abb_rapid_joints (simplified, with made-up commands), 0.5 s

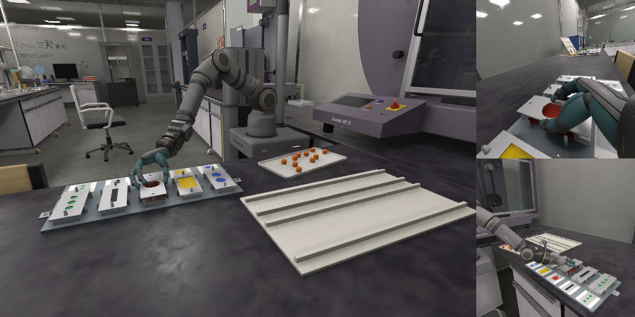R joints 83 51 27 91 -35 -22 65, 438 -499 842, 82 -1 -57, 8 -99 13, 44, tips 13 10 104, 18 60 104, 3 74 106. Torso joints 460. Base. Camera 1048 -503 1112, -87 34 -35, 37 93 -1
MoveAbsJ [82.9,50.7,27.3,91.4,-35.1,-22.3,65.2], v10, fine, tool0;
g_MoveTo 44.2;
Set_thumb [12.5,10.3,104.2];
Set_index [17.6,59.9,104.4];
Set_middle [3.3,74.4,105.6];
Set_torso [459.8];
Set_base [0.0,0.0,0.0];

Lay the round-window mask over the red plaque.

MoveAbsJ [82.5,51.8,26.8,91.1,-34.8,-23.1,64.6], v10, fine, tool0;
g_MoveTo 29.3;
Set_thumb [11.7,22.8,103.0];
Set_index [17.7,60.0,104.4];
Set_middle [3.3,62.4,104.4];
Set_base [0.0,-0.1,0.0];
